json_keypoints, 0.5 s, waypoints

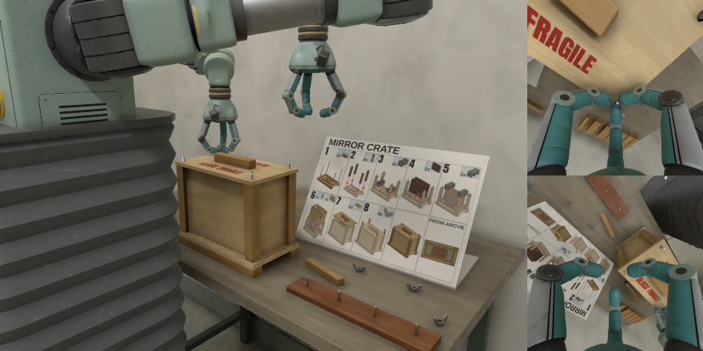R 456 -219 1159, 0 0 -100, -34 94 0, 37, tips 0 -26 133, 23 13 133, -23 13 133. L 488 114 1027, -1 0 -100, -94 34 1, 10, tips 0 15 133, 10 -6 132, -11 -5 132. Base. Camera -227 -738 1261, 70 67 -26, 69 -72 -1
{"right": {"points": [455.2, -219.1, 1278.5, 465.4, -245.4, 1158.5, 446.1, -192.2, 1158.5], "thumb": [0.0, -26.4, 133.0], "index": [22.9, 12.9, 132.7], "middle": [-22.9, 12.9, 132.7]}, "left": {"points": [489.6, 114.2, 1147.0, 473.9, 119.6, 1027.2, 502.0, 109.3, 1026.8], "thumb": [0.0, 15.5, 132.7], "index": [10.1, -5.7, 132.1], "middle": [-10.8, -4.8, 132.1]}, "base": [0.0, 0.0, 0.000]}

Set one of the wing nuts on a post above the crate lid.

{"right": {"points": [455.6, -219.0, 1278.5, 465.8, -245.5, 1158.5, 446.3, -191.9, 1158.5], "thumb": [0.0, -27.2, 133.0], "index": [23.2, 13.0, 132.9], "middle": [-23.2, 12.9, 132.9]}, "left": {"points": [489.6, 112.9, 1146.8, 480.0, 119.5, 1027.0, 496.0, 107.5, 1026.7], "thumb": [0.0, 10.7, 130.3], "index": [8.7, -2.1, 131.2], "middle": [-7.1, -3.6, 130.2]}}
